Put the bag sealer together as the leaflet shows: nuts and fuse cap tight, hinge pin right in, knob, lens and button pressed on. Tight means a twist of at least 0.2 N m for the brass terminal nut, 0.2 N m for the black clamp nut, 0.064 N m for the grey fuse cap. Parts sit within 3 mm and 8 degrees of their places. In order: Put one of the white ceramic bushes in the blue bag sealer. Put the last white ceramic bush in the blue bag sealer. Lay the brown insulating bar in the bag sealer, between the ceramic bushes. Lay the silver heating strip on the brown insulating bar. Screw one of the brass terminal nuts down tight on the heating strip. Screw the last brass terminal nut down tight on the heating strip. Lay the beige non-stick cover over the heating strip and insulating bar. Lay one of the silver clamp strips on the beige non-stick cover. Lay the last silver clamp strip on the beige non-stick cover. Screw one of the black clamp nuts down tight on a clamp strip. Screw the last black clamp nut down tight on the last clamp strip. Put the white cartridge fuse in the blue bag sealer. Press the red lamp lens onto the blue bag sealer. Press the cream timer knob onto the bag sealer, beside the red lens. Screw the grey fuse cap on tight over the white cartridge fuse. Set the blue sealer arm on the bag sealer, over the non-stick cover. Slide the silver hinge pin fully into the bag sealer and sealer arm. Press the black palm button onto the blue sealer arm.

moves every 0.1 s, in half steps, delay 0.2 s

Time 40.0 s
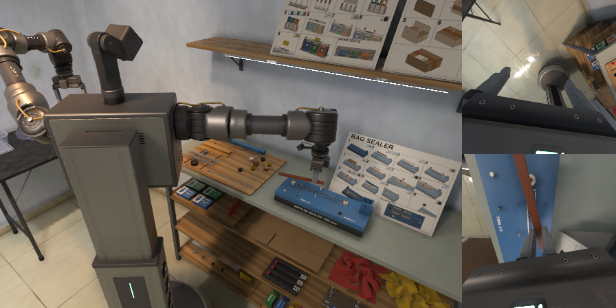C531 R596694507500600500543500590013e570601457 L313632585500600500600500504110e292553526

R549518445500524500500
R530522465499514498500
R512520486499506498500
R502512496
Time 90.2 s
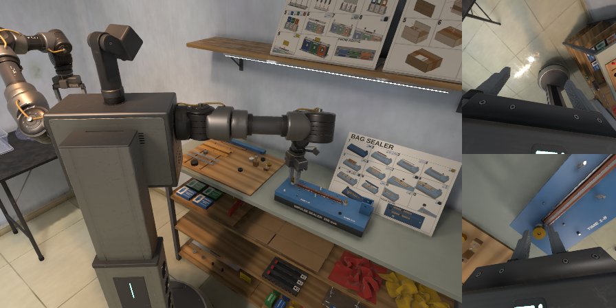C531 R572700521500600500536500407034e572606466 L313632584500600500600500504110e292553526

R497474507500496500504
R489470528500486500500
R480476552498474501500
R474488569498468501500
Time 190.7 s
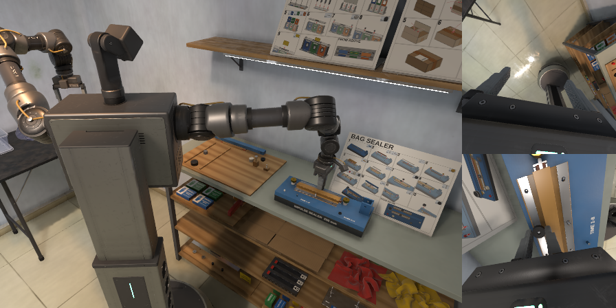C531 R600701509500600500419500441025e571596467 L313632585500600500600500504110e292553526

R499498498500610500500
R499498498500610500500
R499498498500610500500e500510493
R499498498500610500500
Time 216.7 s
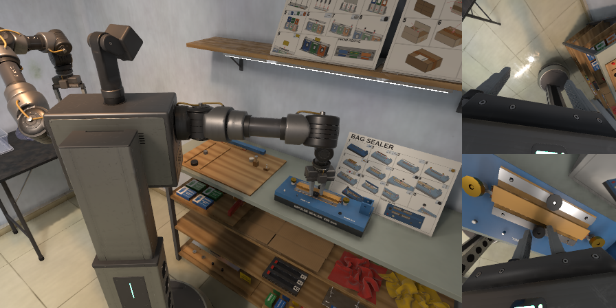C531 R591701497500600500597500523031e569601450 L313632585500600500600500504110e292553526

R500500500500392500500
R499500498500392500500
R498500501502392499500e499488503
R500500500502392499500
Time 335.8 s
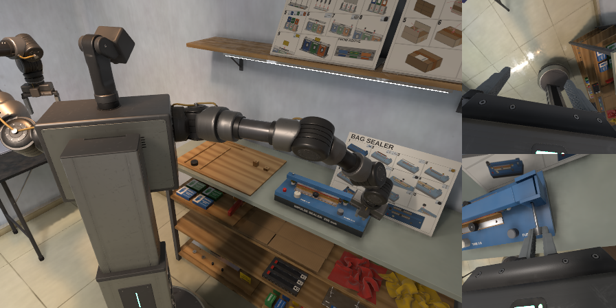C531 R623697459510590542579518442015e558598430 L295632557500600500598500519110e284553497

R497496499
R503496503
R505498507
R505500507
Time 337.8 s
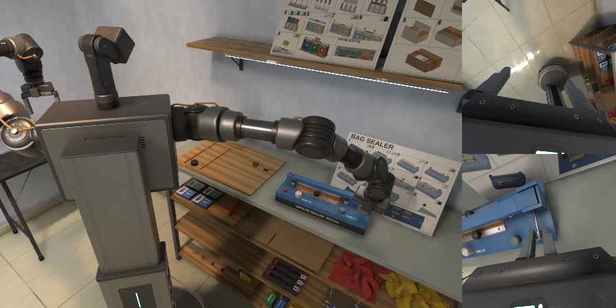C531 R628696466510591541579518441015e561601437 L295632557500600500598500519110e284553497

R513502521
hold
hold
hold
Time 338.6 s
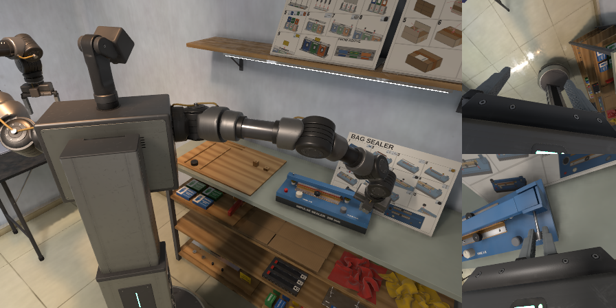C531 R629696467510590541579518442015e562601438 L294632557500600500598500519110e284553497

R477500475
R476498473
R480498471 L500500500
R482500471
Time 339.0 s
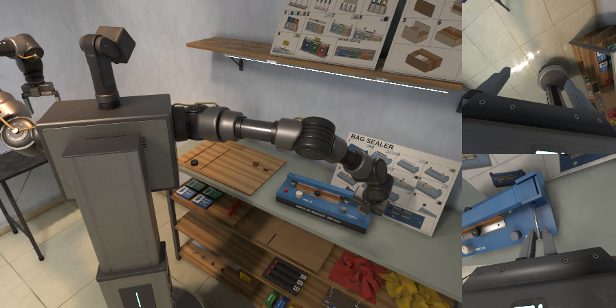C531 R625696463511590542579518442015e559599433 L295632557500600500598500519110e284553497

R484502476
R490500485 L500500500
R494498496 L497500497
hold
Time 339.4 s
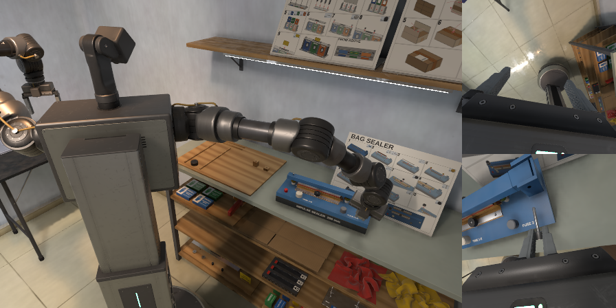C531 R622697458511590542579518442015e557598428 L295632558500600500598500519110e284553497

hold
hold
hold
hold
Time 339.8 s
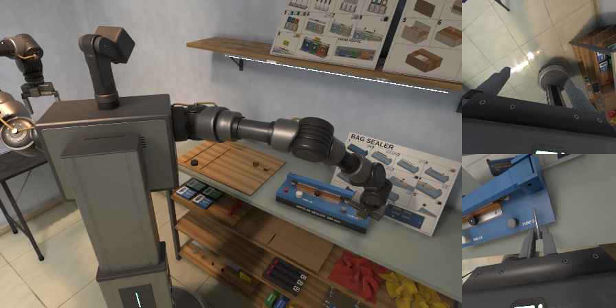C531 R622696458511590542579518442015e557598428 L295632557500600500598500519110e284553497

L500500500
hold
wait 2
R507500508498498501500
R515500516496494501500
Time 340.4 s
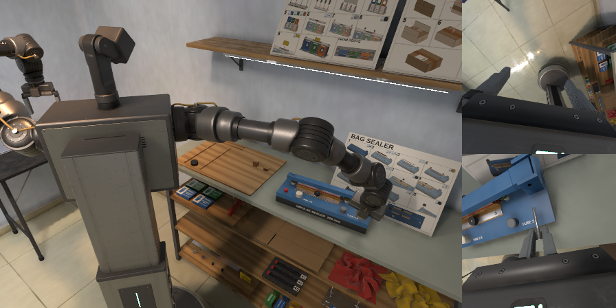C531 R622696458511590542579518442015e557598428 L295632558500600500598500519110e284553497

R518500519494492502500
R518498519494492502500
R518498519497494503500
R517498515497494503500
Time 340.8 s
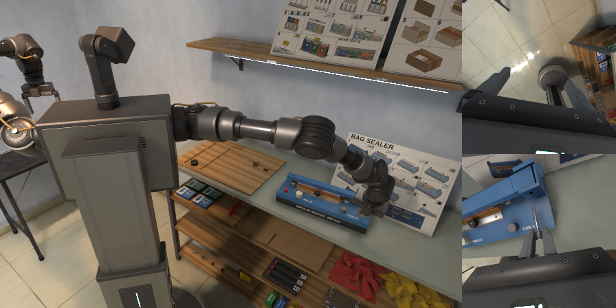C531 R626696462507592539582517446015e560599435 L295632558500600500598500519110e284553497

R510498509
hold
R501500504
R504500505
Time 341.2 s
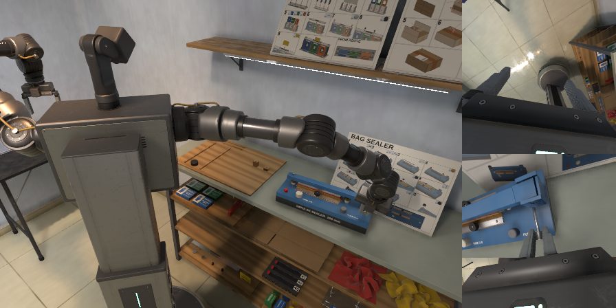C531 R628696464505592538583518447015e563601440 L295632558500600500598500519110e284553497

R505500507
R503500507
R502500506
hold
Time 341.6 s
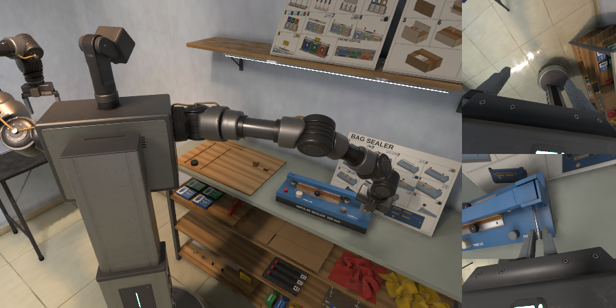C531 R629696465505592538583518447015e563601441 L295632557500600500598500519110e284553497

hold
hold
R505500507
R510500515
R513500521
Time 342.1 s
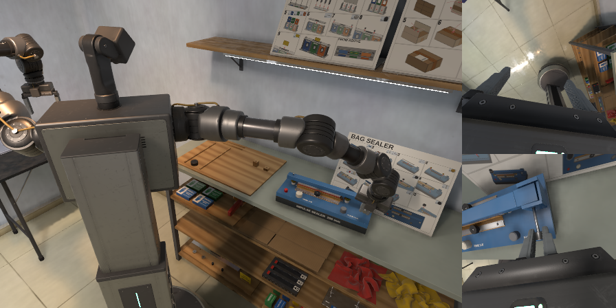C531 R629696466505592539583518447015e563602442 L295632557500600500598500519110e284553497

R512500519
R515500526
R520502533
R520504539 L503500503
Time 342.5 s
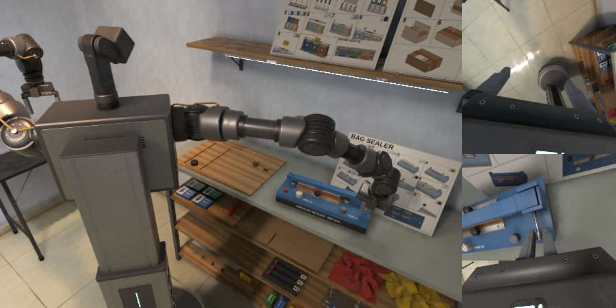C531 R631695467504593537583518447015e565603445 L294632557500600500598500519110e284553497

R515504526
R508500514 L500500500
R503498507 L497500499
R503498507
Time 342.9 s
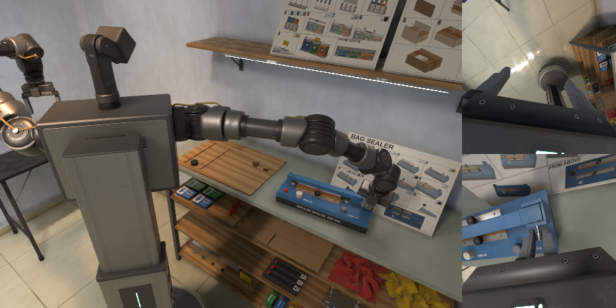C531 R634696473505592538583518447015e566605449 L295632558500600500598500519110e284553497

R506500509
R506500510
hold
R506500509
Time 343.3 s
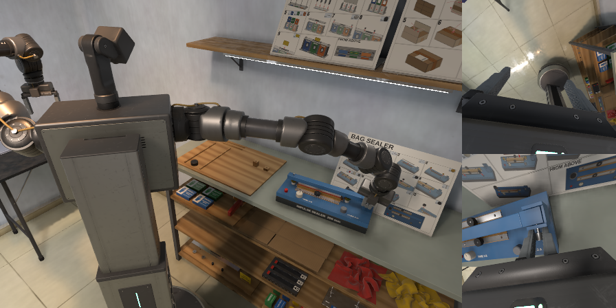C531 R634696473504592538583518447015e566606451 L295632557500600500598500519110e284553497

hold
hold
R498500496
R492500486
R484500476
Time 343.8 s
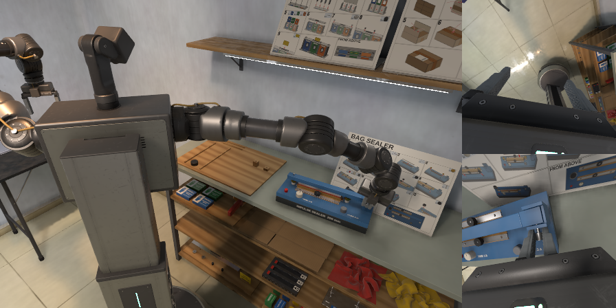C531 R634696473505592538583518447015e566605450 L295632557500600500598500519110e284553497

R479498470
R479498470
R481498473
R483500474
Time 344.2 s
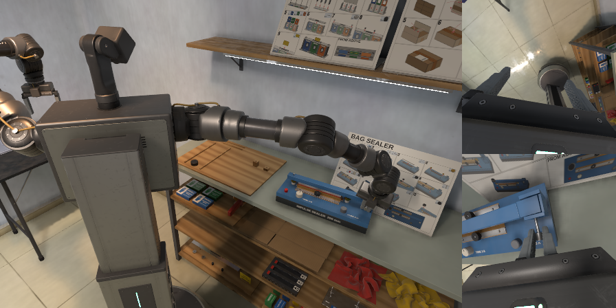C531 R631696468505592538583517447015e564603444 L295632557500600500598500519110e284553497

R484500476
R489498483
R495498493
hold
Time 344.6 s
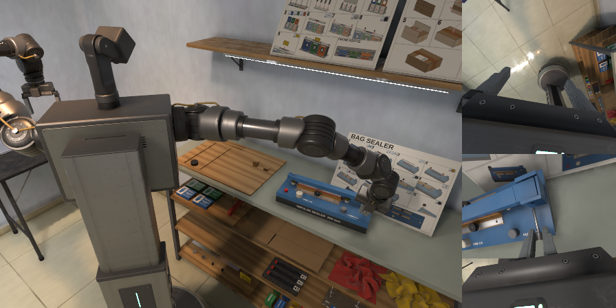C531 R628696463505592538583518447015e562601439 L295632558500600500598500519110e284553497

hold
hold
hold
hold
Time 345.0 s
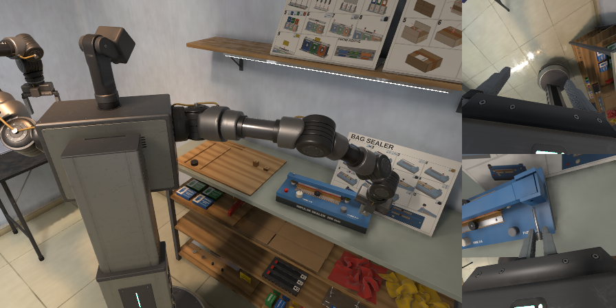C531 R628696463505592538583518447015e562601439 L295632558500600500598500519110e284553497

hold
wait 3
R503498501500498500500
R506496504
R504496505499498498500
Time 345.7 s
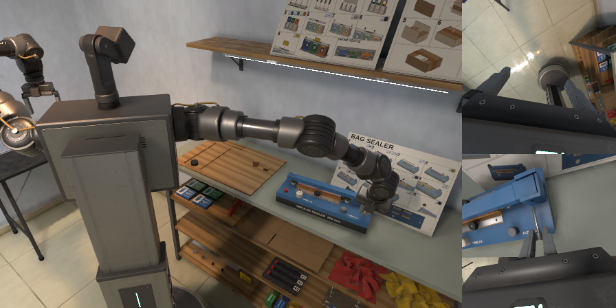C531 R628696463505592538583518448015e562601439 L295632558500600500598500519110e284553497

hold
R501498502
R504498505
R505500507
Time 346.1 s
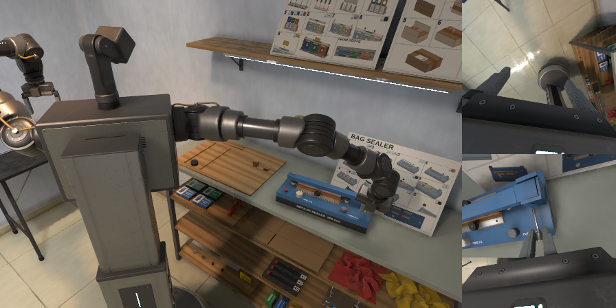C531 R628696464505592538584517448015e563601440 L295632558500600500598500519110e284553497

R503500507
R501500504
hold
hold
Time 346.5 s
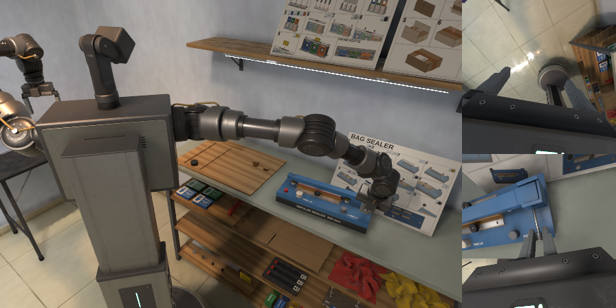C531 R629695465505592538584517448015e563601441 L295632558500600500598500519110e284553497

R505498507
R510500515
R513500521
R516500528
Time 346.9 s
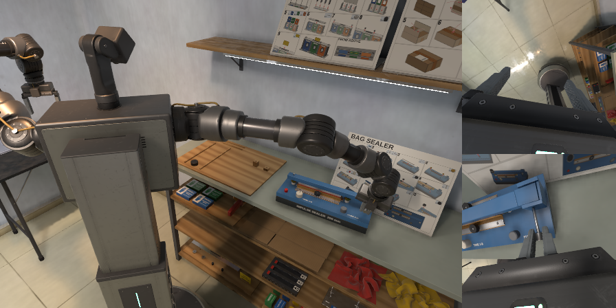C531 R630695465505592538584517448015e564602442 L295632557500600500598500519110e284553497

R518502534
R520504537 L503500503
R520506537
R517504536
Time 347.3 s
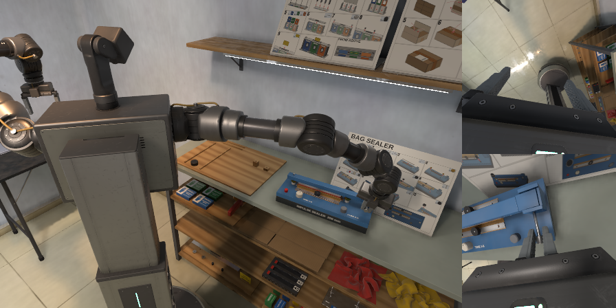C531 R632695468504593537584517448015e565603446 L295632557500600500598500519110e284553497

R509502518
R504498505 L500500500
hold
hold
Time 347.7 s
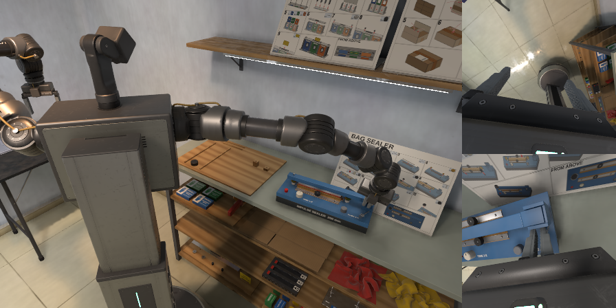C531 R634695474505592538584517448007e566605450 L295632557500600500598500519110e284553497

hold
R501500502500500500521
hold
hold
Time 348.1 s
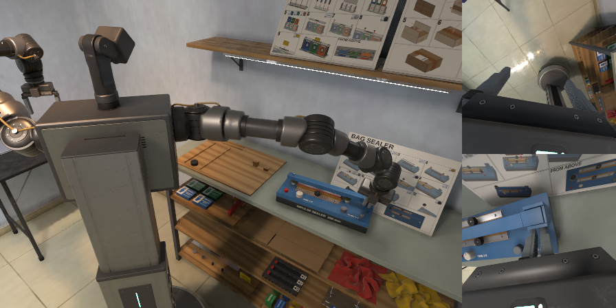C531 R635695474505592538584517448007e566605450 L295632557500600500598500519110e284553497

hold
hold
hold
hold
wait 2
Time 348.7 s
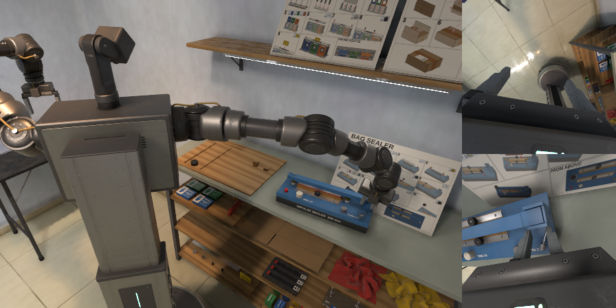C531 R634695474505592538584517448028e566605450 L295632557500600500598500519110e284553497

hold
R493500488
R487500477498502501500
R484500476494508502500
R488500486491512504500
R492500490489514504500
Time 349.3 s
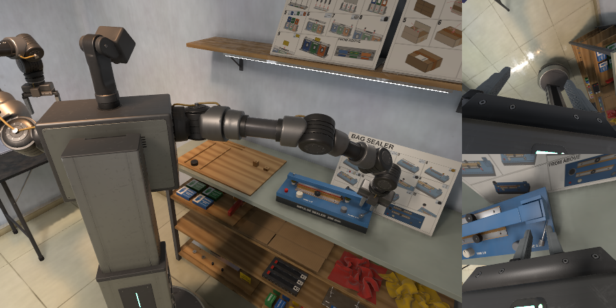C531 R632695470505593535582516445028e565603447 L295632557500600500598500519110e284553497

R493502494487514505500
R494502496487514505500
R494500496489514504500
R493500492488514503500
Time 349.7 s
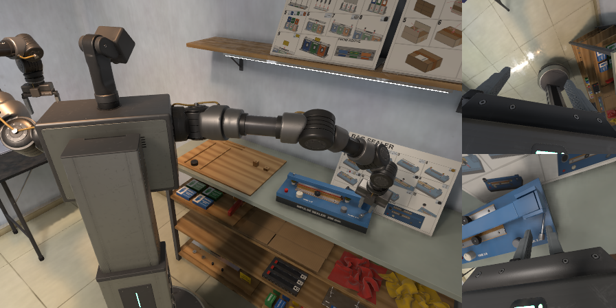C531 R631696469505596527576514437028e565600448 L295632558500600500598500519110e284553497

R493500492488514503500
R493500494488514503500
R494500496488514503500
R493500494488514503500
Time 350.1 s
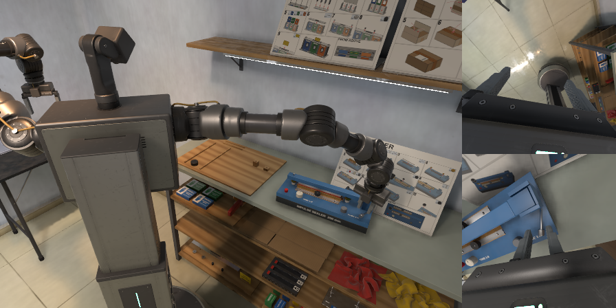C531 R629696467506598518568510428028e566597450 L295632557500600500598500519110e284553497

R493500494488514503500
R493500494488514503500
R493500494489514500500
R494498496491512499500
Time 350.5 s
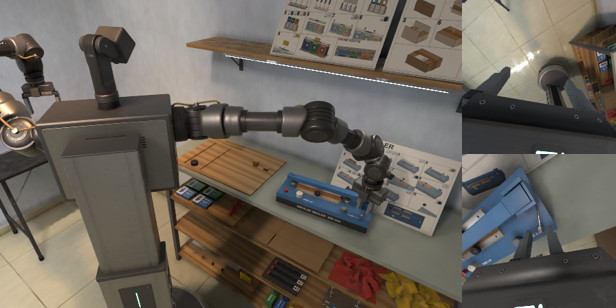C531 R628696466505599509560504420028e566596453 L295632557500600500598500519110e284553497

R496498495494508500500
hold
hold
hold
